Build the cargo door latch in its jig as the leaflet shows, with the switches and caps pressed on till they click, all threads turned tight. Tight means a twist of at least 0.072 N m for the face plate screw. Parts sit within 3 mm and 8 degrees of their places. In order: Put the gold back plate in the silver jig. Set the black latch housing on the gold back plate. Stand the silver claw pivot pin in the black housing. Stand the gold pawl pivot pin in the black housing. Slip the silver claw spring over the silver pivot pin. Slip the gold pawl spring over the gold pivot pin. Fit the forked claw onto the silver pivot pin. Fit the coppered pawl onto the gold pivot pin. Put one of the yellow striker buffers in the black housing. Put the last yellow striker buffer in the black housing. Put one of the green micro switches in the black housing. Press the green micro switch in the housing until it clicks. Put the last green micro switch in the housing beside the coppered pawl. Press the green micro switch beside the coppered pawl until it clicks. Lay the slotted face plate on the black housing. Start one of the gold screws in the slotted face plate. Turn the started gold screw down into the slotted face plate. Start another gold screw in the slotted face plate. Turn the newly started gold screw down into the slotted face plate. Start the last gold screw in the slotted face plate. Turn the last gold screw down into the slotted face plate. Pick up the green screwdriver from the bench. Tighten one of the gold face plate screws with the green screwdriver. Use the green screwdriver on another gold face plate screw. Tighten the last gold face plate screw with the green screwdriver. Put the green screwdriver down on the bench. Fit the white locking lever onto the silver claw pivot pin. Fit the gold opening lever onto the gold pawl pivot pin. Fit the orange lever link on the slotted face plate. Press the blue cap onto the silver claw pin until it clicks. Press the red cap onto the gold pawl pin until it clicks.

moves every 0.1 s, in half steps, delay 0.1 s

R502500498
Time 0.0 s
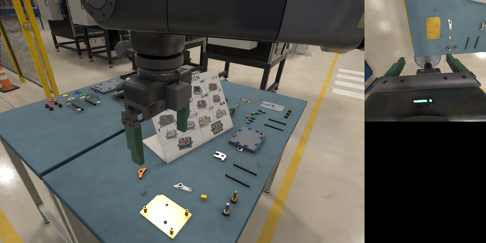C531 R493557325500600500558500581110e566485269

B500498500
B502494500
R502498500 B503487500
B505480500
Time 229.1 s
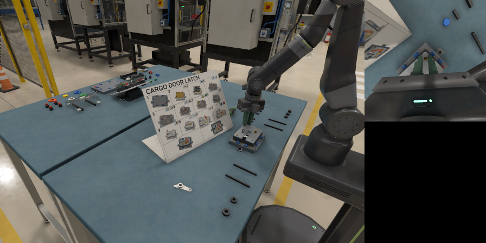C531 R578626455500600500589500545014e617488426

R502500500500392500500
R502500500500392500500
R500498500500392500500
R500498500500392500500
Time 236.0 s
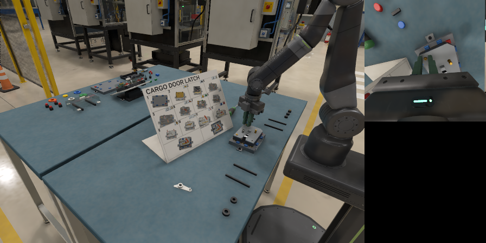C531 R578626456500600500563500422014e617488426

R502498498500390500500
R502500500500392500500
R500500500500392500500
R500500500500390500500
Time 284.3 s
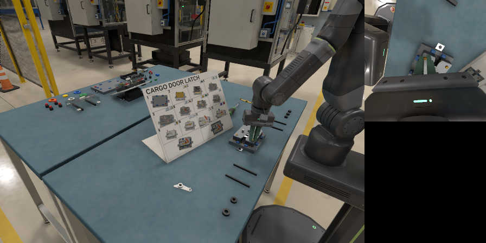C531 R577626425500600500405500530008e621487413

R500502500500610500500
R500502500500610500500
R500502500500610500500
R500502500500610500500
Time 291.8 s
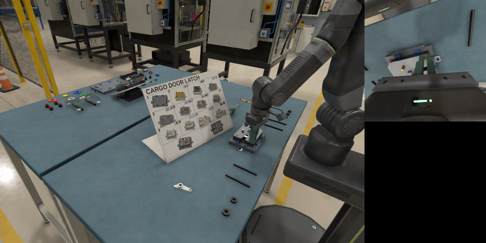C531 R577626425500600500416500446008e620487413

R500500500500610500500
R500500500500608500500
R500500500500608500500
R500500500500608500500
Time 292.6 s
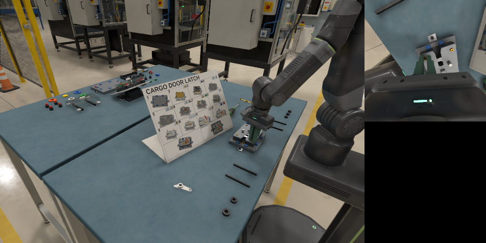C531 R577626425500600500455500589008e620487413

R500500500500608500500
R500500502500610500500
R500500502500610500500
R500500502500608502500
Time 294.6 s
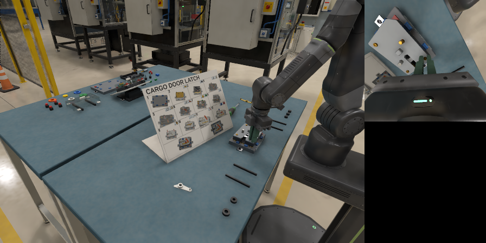C531 R576626424500600500533500405008e620487413

hold
R502500500500500500510
R502500500500500500506
hold
hold
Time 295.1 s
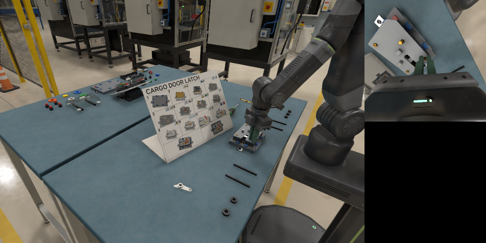C531 R577626425500600500532500405018e620487413

hold
hold
R500500502500490500500
R500498502500454500500
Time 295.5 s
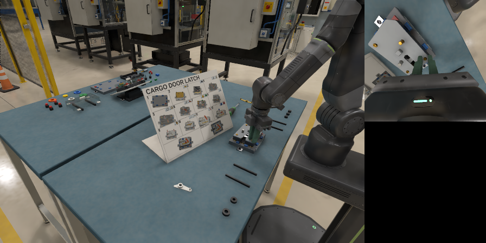C531 R577626425500600500533500406014e620487413

R500498500500416500500
R502498500500402500500
R502500500500400500500
R502500500500400500500
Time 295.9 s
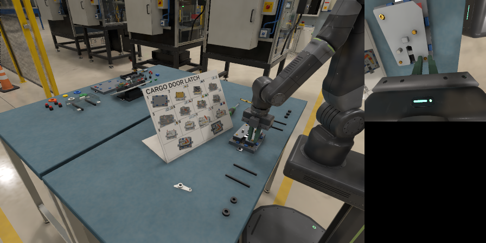C531 R577626425500600500587500450014e620487413

R500500500500400500500
R500498500500400500500
R500498500500400500500
R502500500500400500500
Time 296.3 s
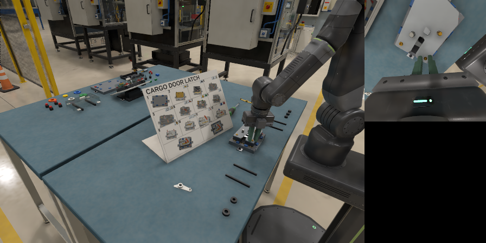C531 R576626424500600500597500525014e620487413

R502500502500398500500
R502500502500398500500
R500500500500400500500
R500500500500400500500
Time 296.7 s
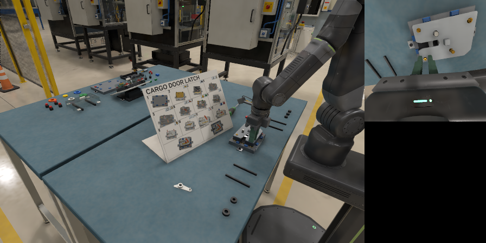C531 R577626425500600500560500580014e620487413

R500498500500400500500
R502498500500400500500
R502500500500410500500
R502500500500446500500
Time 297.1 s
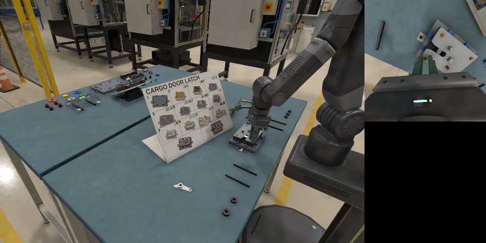C531 R577626424500600500481500598014e620487413

hold
hold
R500500502500500500486
hold
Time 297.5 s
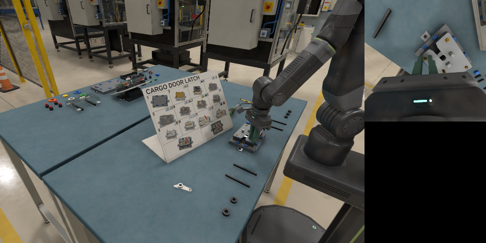C531 R577626425500600500473500596014e620487413

hold
hold
hold
hold
R502500500500510500500
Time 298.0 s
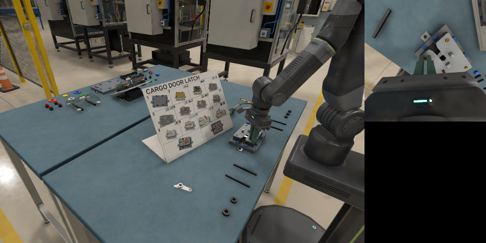C531 R577626425500600500474500596008e620487413

R502500500500548500500
R502500500500584500500
R502502500500598500500
R502502500500600500500
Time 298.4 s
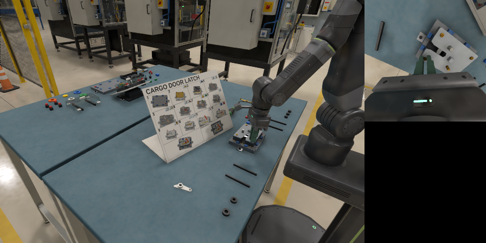C531 R576626425500600500508500600008e620487413

R502502500500600500500
R502502500498600500500
R502502500498600500500
R500502500500600500500
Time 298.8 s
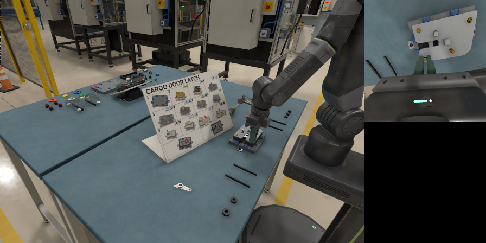C531 R577626425500600500575500567008e620487413

R500502500500600500500
R500502500500600500500
R500502500500600500500
R500502500500602500500
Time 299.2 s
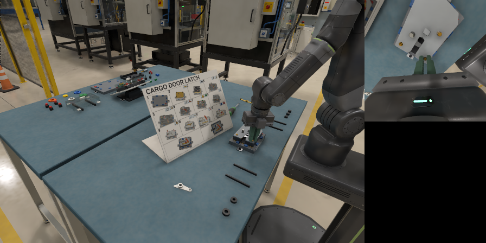C531 R577626425500600500600500496008e620487413

R500502500500602502500
R500502500500600502500
R500502500500600500500
R500502500500592500500
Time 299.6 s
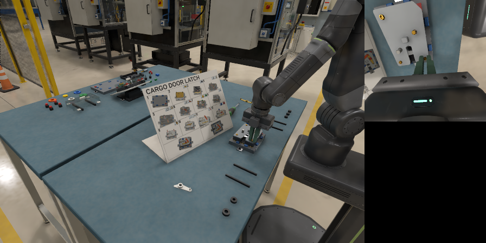C531 R577626425500600500562500422008e620487413

R500502500500554500500
R500502500500518500500
hold
hold
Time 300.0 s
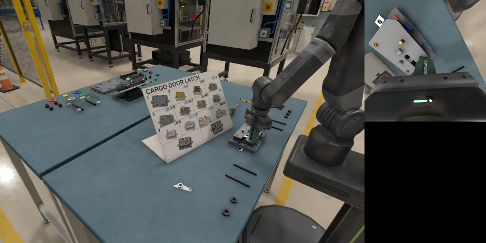C531 R577626425500600500532500405008e620487413

R500500500500500500500
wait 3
R500500500500500500510
R500500500500500500505
hold
hold
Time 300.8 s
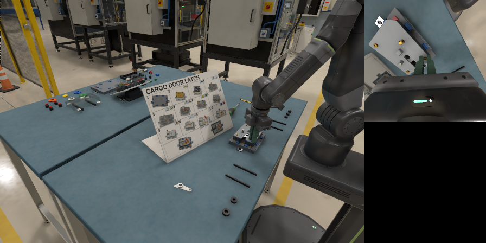C531 R576626424500600500532500405017e620487413

hold
hold
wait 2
R502472502500498500500
R503446508500492502503
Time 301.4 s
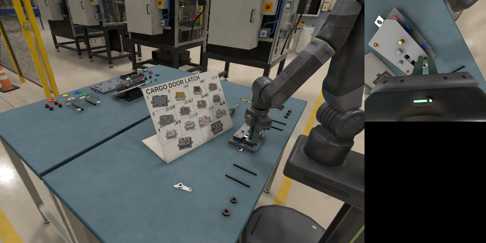C531 R576626424500600500532500405013e620487413

R508450535498466504500
R513470566498438502507
R513486582498422502500
R515496584498416504500
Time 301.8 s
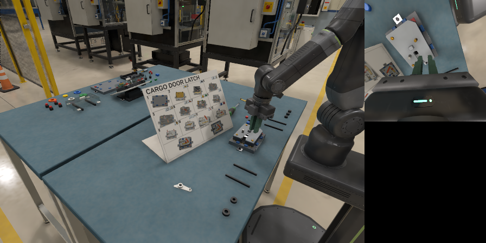C531 R578617432499600499555500416020e631484416

R516500586496414504503
R516500586496414502506
R516500586498414502500
R516500586498414502503
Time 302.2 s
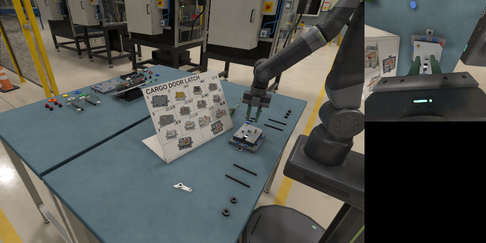C531 R581616451498600494594500466026e630485422

R517502584496414500500
R515502582496414498504
R509502576496416498500
R503500565496416498503
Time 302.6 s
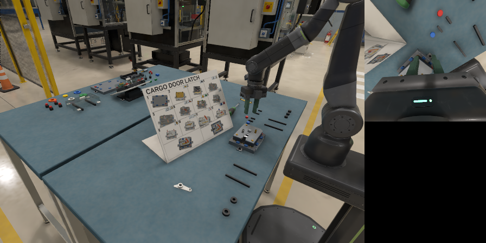C531 R584616471503599490592501538033e622488434

R496500556498414496500
R492500549498414496503
R489500545498414496500
R485500543498416496504
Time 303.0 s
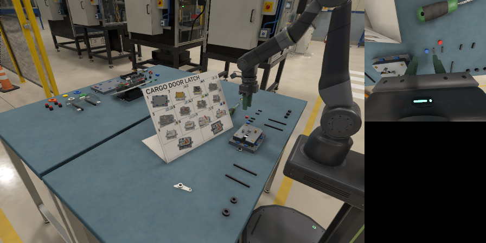C531 R583616484512599493550501587039e616491440

R482500538500416496500
R480500536501414494503
R478498534503414494500
R476498534502416496503
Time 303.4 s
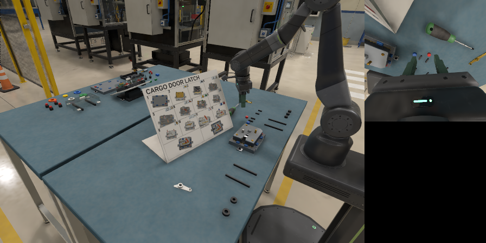C531 R579616492518598502487500599046e611493442

R476500534502416496500
R476506534502416496503
R474520531504420496500
R477532528504430498500
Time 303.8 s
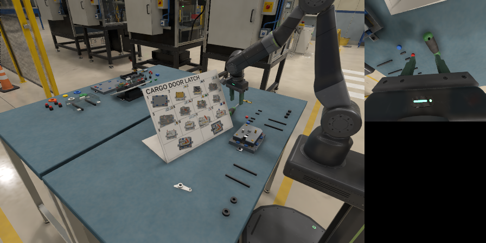C531 R573617500515598514430500572052e607496444

R488536517502456500500
R497534506502482500500
R500520500
hold
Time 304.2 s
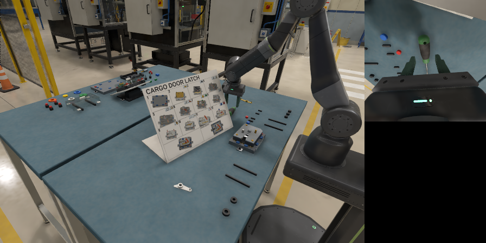C531 R570625503512597519413500549052e603498447

R502498498
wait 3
R502498498
hold
hold
R502498498
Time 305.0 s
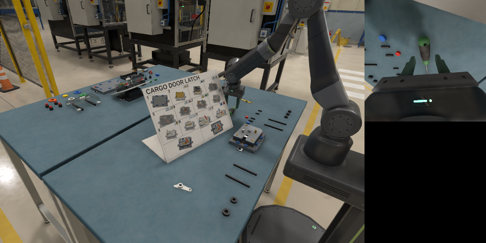C531 R570625503511597520413500550052e603498447

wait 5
R500516498
R500534496500502500500
R498538496
R500534498
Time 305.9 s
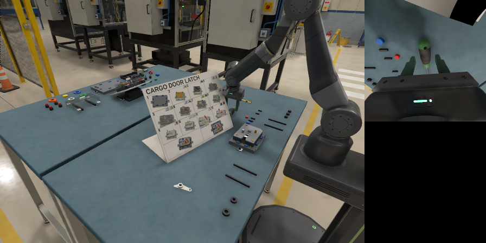C531 R570630503512597519414500550052e601500448

R502530498
R502524498
R502514498
hold
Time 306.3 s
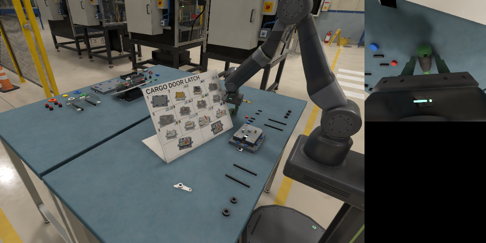C531 R570636503512597519414500550052e597503451

hold
R500498498500500500460
R500498498500500500460
R500498500500500500460
hold
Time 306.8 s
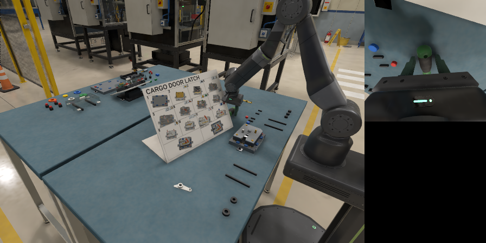C531 R570637502512597519414500550050e596504451

R502500498500500500460
hold
hold
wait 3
R502472498
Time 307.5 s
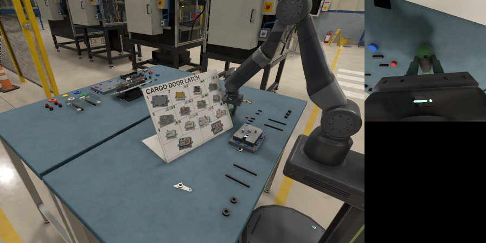C531 R570637503512597520414500550033e596504451

R502442498
R502418498500500502500
R505404494496500504500
R519388474479494512500
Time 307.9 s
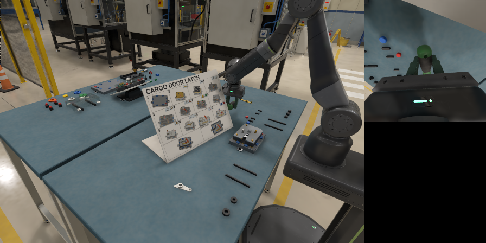C531 R570620502510598518414500550033e607496444

R534382452459490522500
R544394447446488528500
R548410449442486528500
R546420453441486527500
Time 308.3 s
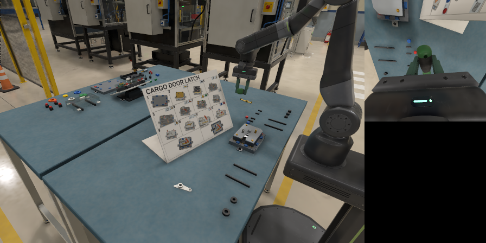C531 R578600493494599488410500544033e623488438

R542424452439486525500
R528434447441486523500
R513444437445486520500
R498456431452488517500
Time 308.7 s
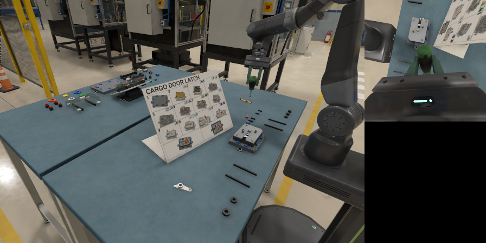C531 R585583479480579442406500533033e631487441

R488466430456490515500
R486472430456492513500
R483476434456492511500
R481482437458490511500
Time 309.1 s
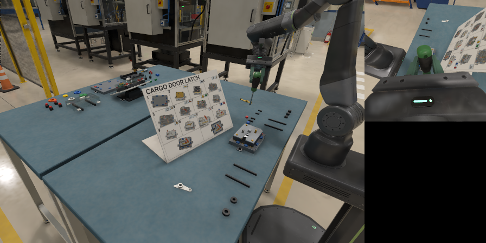C531 R582576465477554419404500527033e629489445

R481490439458490511500
R484510450465494508500
R488530464475496505500
R494540479486496502500
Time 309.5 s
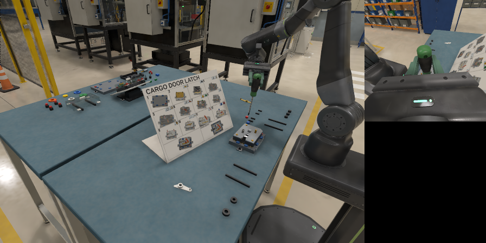C531 R579578454480530407402499521033e622492451

R499536492
R500520498
R502506498
hold
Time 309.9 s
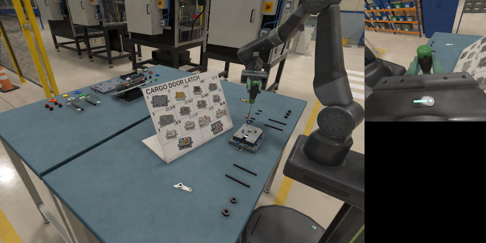C531 R578583453480528406402499520033e619495455

hold
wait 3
R500506496
R499514494
R498516496
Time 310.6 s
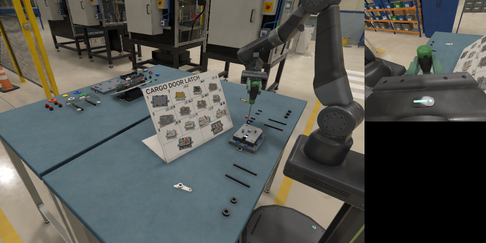C531 R578584453480528406402499520033e619495455

R500512498
R502508498
R502510498
hold
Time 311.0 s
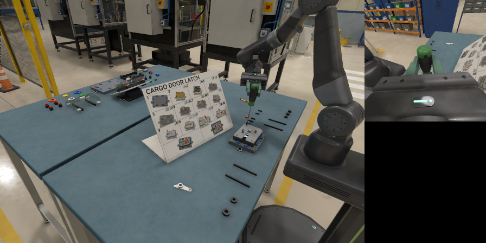C531 R578586453480527406402499520033e617496457

hold
hold
R498502498
R498494498
R498492498
